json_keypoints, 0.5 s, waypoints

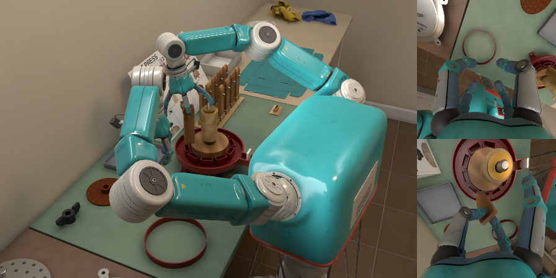R 452 19 1033, -15 -14 -98, -70 72 0, 5, tips 0 -7 121, 77 0 121, 0 11 122, -75 0 122. L 348 298 1071, 0 0 -100, 100 -9 0, 50, tips 0 32 123, 31 0 123, 0 -32 123, -31 0 123. Base. Camera -257 950 1760, 45 -67 -59, -83 -56 0
{"right": {"points": [470.0, 35.7, 1150.3, 460.2, 9.6, 1033.0, 443.0, 27.4, 1033.1], "thumb": [0.0, -6.8, 121.5], "index": [76.7, 0.0, 121.3], "middle": [0.0, 11.4, 122.2], "ring": [-75.2, 0.0, 121.8]}, "left": {"points": [348.1, 298.3, 1191.3, 383.0, 295.0, 1071.4, 313.3, 301.1, 1071.3], "thumb": [0.0, 31.7, 123.1], "index": [31.1, 0.0, 122.8], "middle": [0.0, -31.6, 122.9], "ring": [-31.4, 0.0, 122.8]}, "base": [0.0, 0.0, 0.000]}

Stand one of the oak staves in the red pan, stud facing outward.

{"right": {"points": [413.1, 38.7, 1142.8, 396.2, 18.3, 1025.3, 386.5, 35.8, 1025.4], "thumb": [0.0, 22.2, 95.5], "index": [75.2, 0.0, 122.1], "middle": [0.0, -29.6, 77.2], "ring": [-74.8, 0.0, 122.0]}, "left": {"points": [348.3, 297.8, 1191.1, 383.3, 294.6, 1071.1, 313.4, 300.6, 1071.1], "thumb": [0.0, 31.1, 123.0], "index": [31.2, 0.0, 122.7], "middle": [0.0, -31.4, 122.9], "ring": [-31.5, 0.0, 122.8]}}
